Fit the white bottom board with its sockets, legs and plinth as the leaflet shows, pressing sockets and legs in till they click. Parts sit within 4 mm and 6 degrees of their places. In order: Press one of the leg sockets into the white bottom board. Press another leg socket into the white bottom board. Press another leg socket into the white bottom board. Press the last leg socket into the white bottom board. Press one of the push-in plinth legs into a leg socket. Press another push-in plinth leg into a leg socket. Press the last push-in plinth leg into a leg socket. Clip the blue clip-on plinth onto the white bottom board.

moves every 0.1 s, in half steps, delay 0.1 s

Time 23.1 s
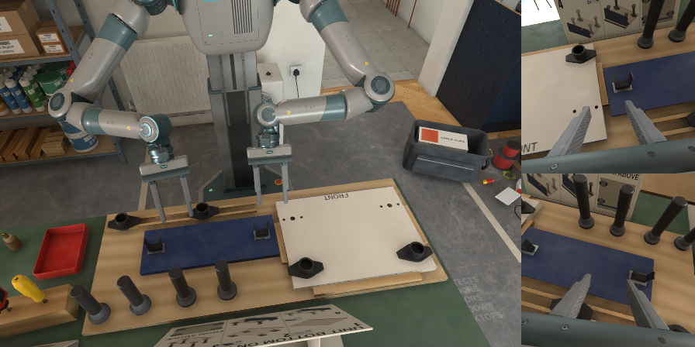C547 R427700396514584447403500476067e343650471 L496703409504582443400500492068e576649466

R377510544 L359500531
R377510544500506500500 L359502531
R377510544 L360502530
R378510543500506500500 L361500528497500500500
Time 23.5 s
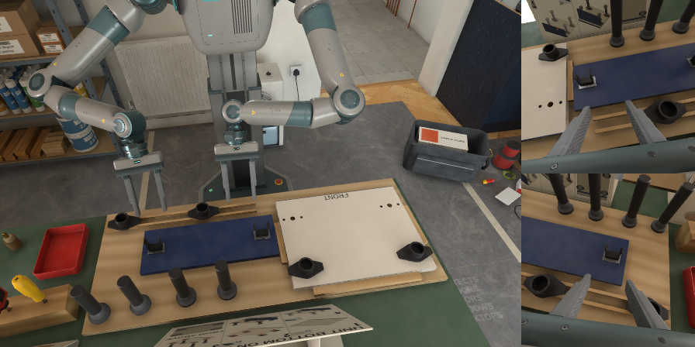C547 R408702402512583446402501479067e330642481 L475703413505582442400500492068e559653461

R381508542 L366500529
R393508539500506500500 L378500528
R411506534 L398500525
R441504524 L430500518
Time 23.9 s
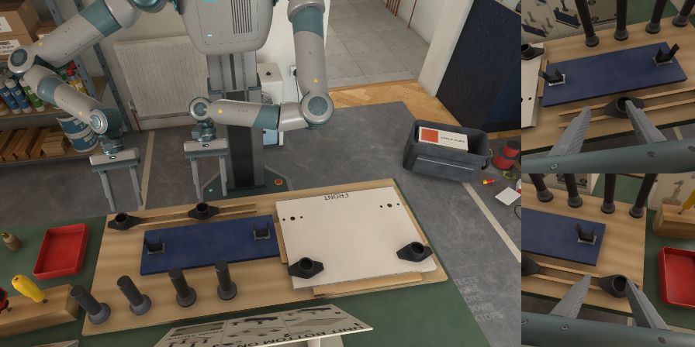C547 R387703409511583446402501482067e315626496 L450703418505581442400500492068e532656459

R465502514 L460502511
R485502507 L484502505
hold
L499500502
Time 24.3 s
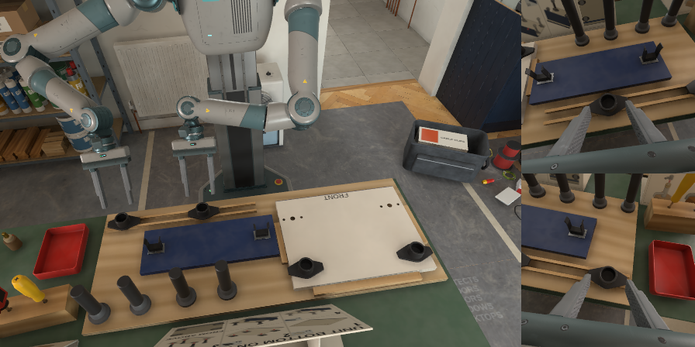C547 R382704411510583446402501482067e313622498 L445703419505581442400500492068e527656459

hold
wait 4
R505500504 L506502502
R508500503
L506502502
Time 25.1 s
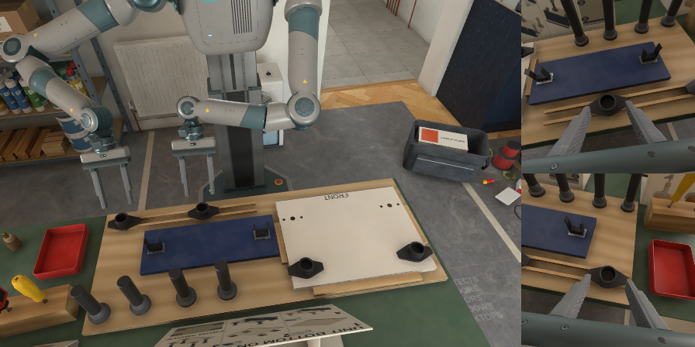C547 R382704411510583446402501482067e313622499 L445703419505581442400500492068e526656459

hold
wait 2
R503504500 L503504500
R502508497 L502508497
R502522487499500502500 L502524487
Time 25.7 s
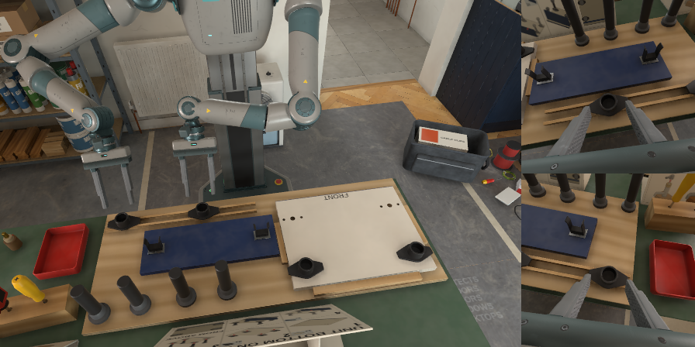C547 R383704411510583446402501482067e313622498 L446704419505581442400500492068e527656459

R503536475 L502538477
R503548468 L503550468
R506552465 L505552466499502502500
R505542472 L505542472
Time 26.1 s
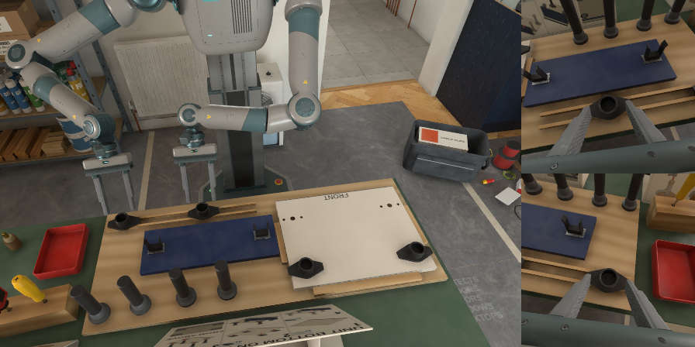C547 R383709407510583446402500482067e315627496 L446709415505581442400500492068e527657460

R506530482 L504528481
L503514492
hold
hold
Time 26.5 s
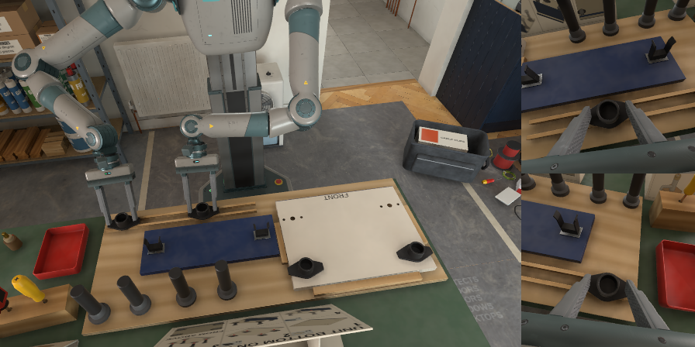C547 R384715403510583446402500482067e318632494 L446715411504581441400500493068e528658460

R500500503500500500460 L502502501500500500460
R502500501500500500460 L502502501500500500460
R502500501500500500460 L500500503500500500460
R502500501500500500460 L500500503500500500490
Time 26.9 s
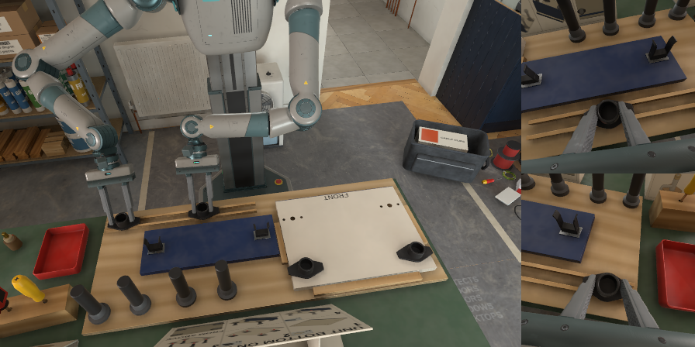C547 R384715403510583446402500482041e318632494 L446715411504581441400500493041e528658460

L500500503500500500490
L502500501500500500490
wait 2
R500498503 L502498501
R502492504 L503492502
R503476502 L503476502e502498497
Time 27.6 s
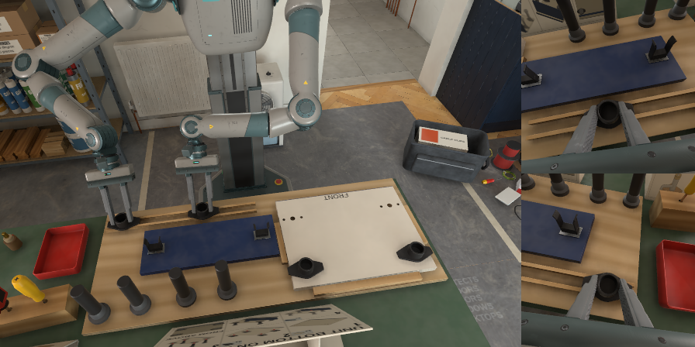C547 R384715403510583446402500482041e318632494 L446715411504581441400500493041e528658460

R509462501 L509462504
R526454504 L531454505
R551454507 L556454508
R583464511 L591464511
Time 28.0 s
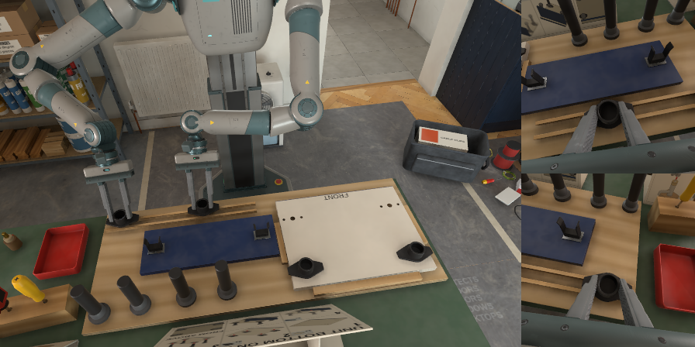C547 R386709403510583446402500482041e318630493 L449708411504581441400500493041e532656459

R607472513 L618474514
R620480515e562572451 L636482517
R624484516e575580448 L642486519
R627486515 L643486517
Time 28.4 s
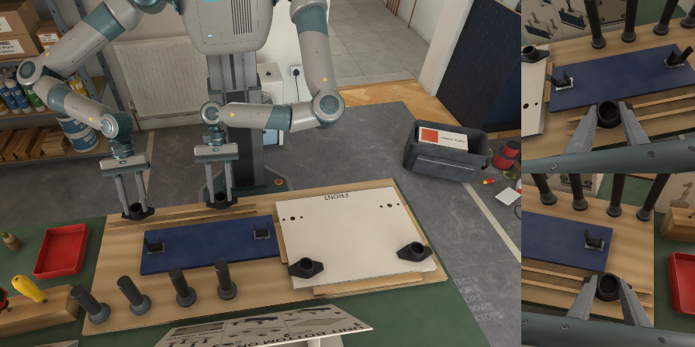C547 R400704405510583446402500482041e324637488 L465704413504581441400500493041e547655460

R627486515 L643486517
R627486515 L643486517
R626486517 L645486518
R626486517 L645488518
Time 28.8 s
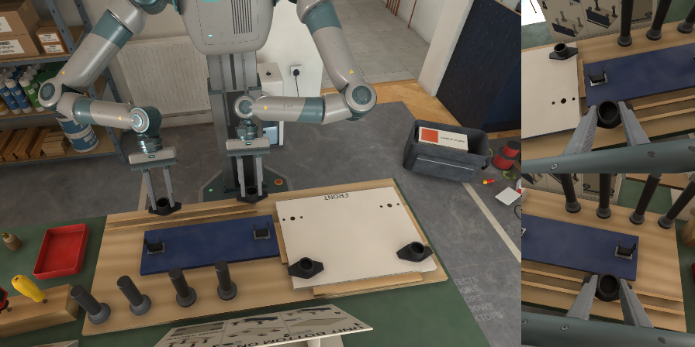C547 R424702407510583446402500482041e342653476 L492701416504581441400500493041e577650467

R626486517 L645488518
R627490515e622554447 L642492519
R627496515e627550454 L642494519
R627502515e628546459 L642502519
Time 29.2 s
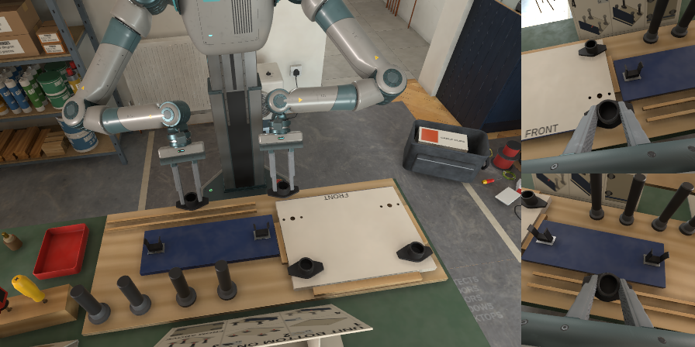C547 R443700409510583446402500482041e356660468 L514699418504581441400500493041e594644476

R626506517499500502500e628540466 L642508519
R623512517 L642512519
R624514516 L640514517
R624514516 L640514517
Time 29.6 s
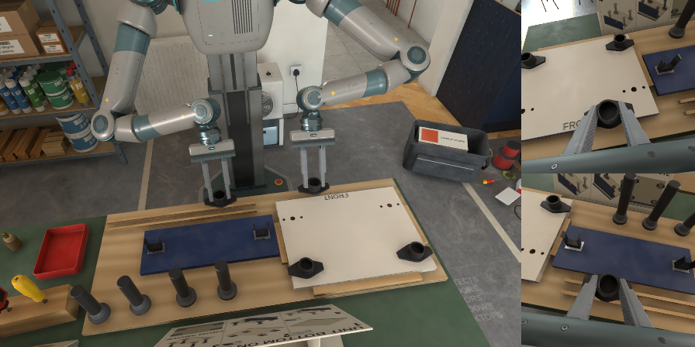C547 R465701412509584446402499482041e378668462 L538700421504581441400500493041e613635492

R626514517 L640514517
R623514517 L642514519
R623514517e623512497 L642514519
R623514517e621508503 L639514519
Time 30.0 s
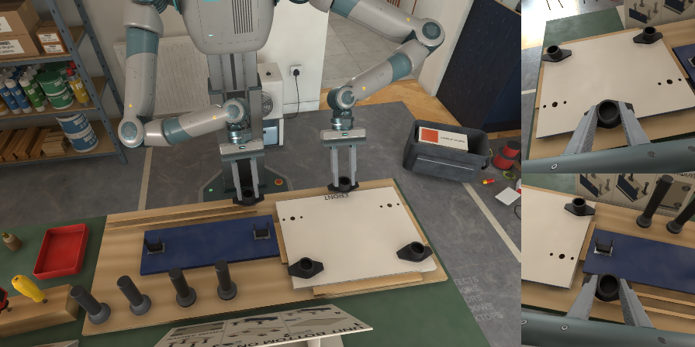C547 R486703414509584446402499482041e399671459 L562703423504581441400500493041e626625510

R620514515e617504505 L638514518
R608512514 L623512517
R589510513 L604508513
R562506510500500497500 L570504509
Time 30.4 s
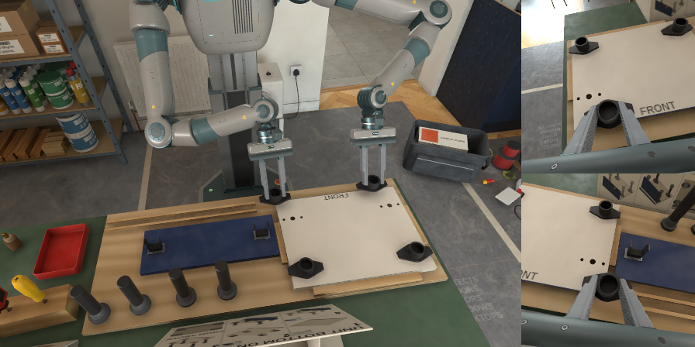C547 R506705416508584446402499482041e419672460 L585705426504581441400500493041e632615524

R535504506 L541502505
R515502503 L516502505
hold
hold
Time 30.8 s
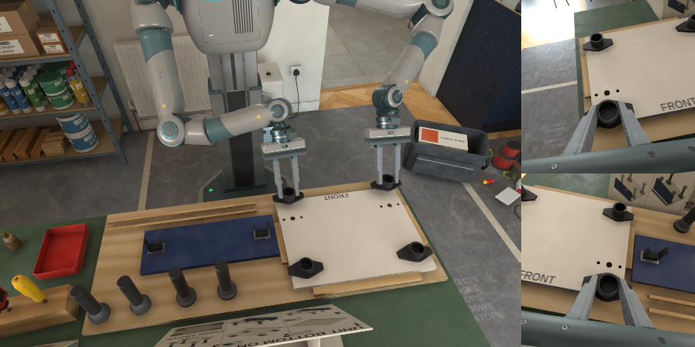C547 R515706417509583446402500483041e427671460 L595706427504581441400500493041e634612529

L499500502
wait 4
R495500504 L494500501
R493500503 L492500501
hold
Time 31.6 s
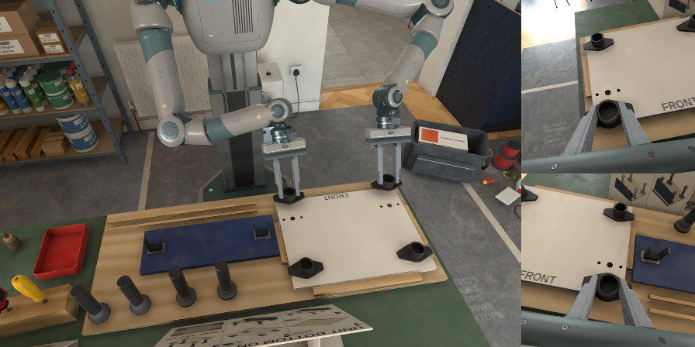C547 R515706417509583446402500482041e427671460 L595706427504581441400500493041e634612529

hold
hold
R500502497 L500500497
R500504490 L500502490
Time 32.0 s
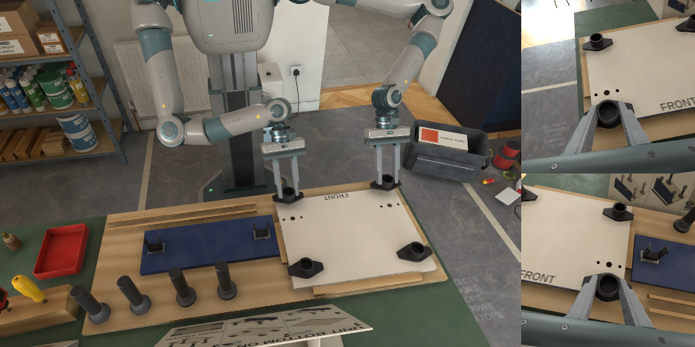C547 R515706417509583446402500482041e426671460 L594706427504581441400500493041e634612529

R504506471 L502504470
R506508450 L502508450
R511512434 L504512434
R512516429 L503518431
